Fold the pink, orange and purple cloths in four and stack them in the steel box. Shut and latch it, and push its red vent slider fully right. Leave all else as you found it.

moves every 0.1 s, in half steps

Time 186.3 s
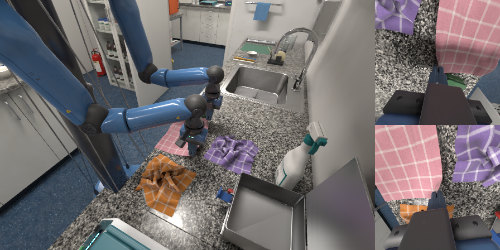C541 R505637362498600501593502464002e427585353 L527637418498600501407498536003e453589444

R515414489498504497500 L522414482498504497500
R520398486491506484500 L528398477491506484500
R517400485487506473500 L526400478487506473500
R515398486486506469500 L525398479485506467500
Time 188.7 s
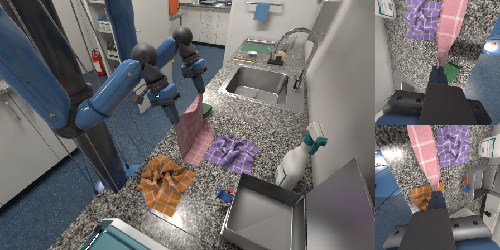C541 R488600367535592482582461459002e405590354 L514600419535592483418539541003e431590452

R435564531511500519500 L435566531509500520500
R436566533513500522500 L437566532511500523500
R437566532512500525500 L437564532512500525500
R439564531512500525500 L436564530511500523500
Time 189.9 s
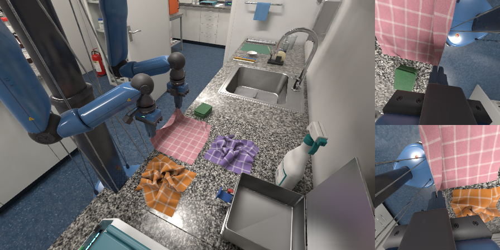C541 R465627378501600499589499455002e394590349 L491627431502600499411502545003e417588457

R576488463498500497500 L577488462499500498500
R576502463500498500500 L576502463500500500500
R574514464502500503500 L571514463502500503500
R559516470502500503500 L559516470
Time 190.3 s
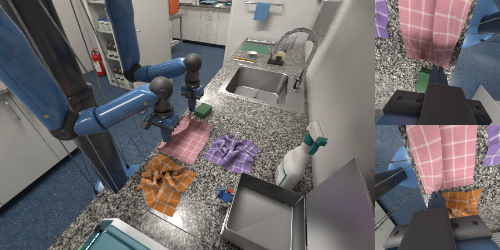C541 R482627370500600500589500455002e406590353 L508628422501600500411501545003e436590450

R542512478 L544512479
R522506490 L522506490500500500500
hold
hold
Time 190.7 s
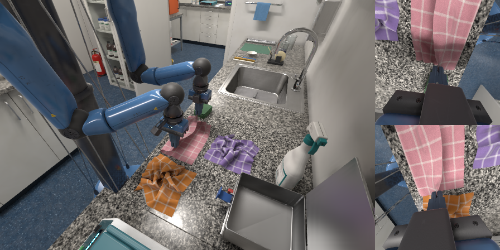C541 R488629367500600500590500456002e411589353 L514629419500600500411500545003e442590448

hold
hold
hold
R468492516 L468490516
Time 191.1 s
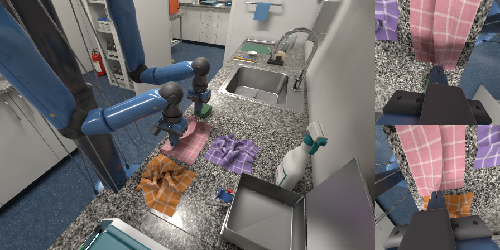C541 R487629367500600500590500456002e411589353 L513629419500600500411500545003e441590448

R431484533 L433482532
R416486539 L416486539
R416494539 L415494540
R421508539 L419508540
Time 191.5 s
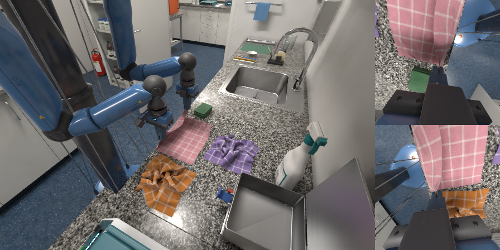C541 R471627375500600500590499456002e398590351 L497627427500600500411500545003e425590454

R426520536 L427522538
R433526532 L436526533
R441524530 L442522527
R448518526 L448518526
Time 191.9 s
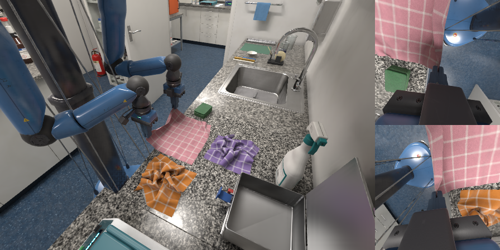C541 R456632383500600500590500456002e387590345 L482631435500600500411500545003e407585460

R461508520 L459510521
R493492504 L491492505
R525476488500500500500 L525476488
R551466477499500498500 L550466475499500498500
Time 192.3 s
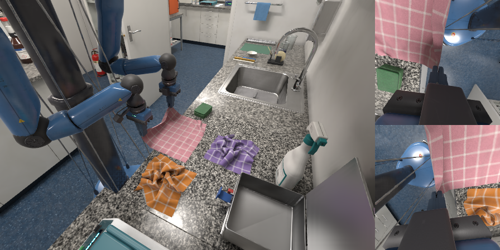C541 R453630384501600500590499456002e387590345 L479630436501600500411501545003e405584460

R564466470497500495500 L564466470497500495500
R569480467498500497500 L569480467
R568498465501500502500 L568498465501500502500
R568510465502500503500 L569510464502500503500
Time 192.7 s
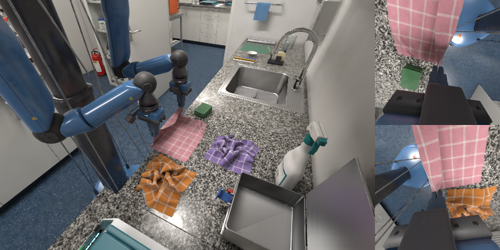C541 R468626377502600499590498456002e396590350 L494626429502600499411502545003e421589456

R566516466500500504500 L568516465502500503500
R556514472 L556514472
R542510480 L540510481
R520504491 L520504491
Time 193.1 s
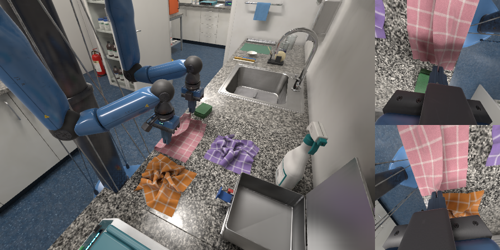C541 R481629371499600500590501456002e405590352 L507629423500600500410500545003e434590451

hold
hold
hold
R500500500
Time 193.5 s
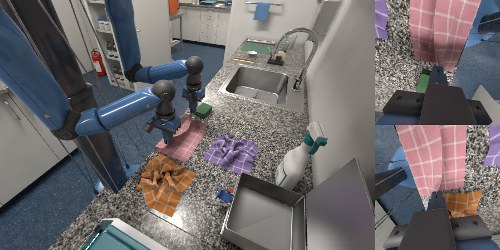C541 R481629370500600500590500456002e406590352 L507629422501600500411501545003e435590451

hold
L502502499
R502500499
hold
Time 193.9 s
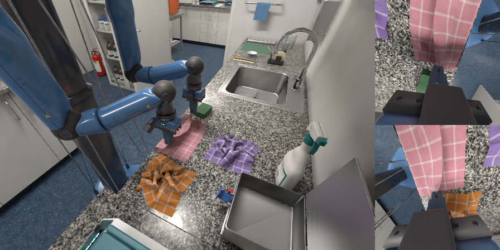C541 R481629370500600500590500456002e406590352 L507629422500600500411500545003e435590451

hold
hold
hold
R497520502 L499528503
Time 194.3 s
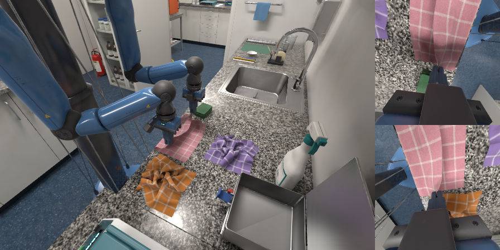C541 R481629370500600500590500456002e406590352 L507629422501600500411501545003e435590451

R495538503 L496556505
R497538502 L497558502
R503528501 L502544499
R511518496 L510528494
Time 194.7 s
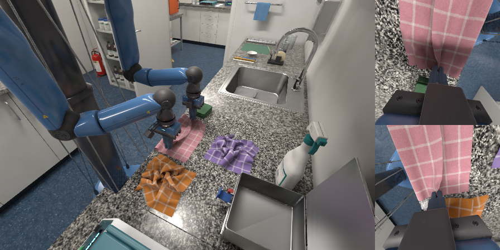C541 R481637371500600499590500456002e404590352 L507641423500600500411500545003e433590452

R520510491 L520514491
R525504488 L525508488
R529502486 L529502486
R529500486 L529500486
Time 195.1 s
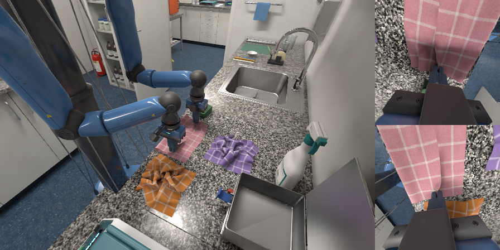C541 R486638368500600500590500456002e408590353 L512643420500600500411500545003e438590450

R527502487 L527498487
R527500487 L527498487
R525500488 L525500488
R522500490 L522498490
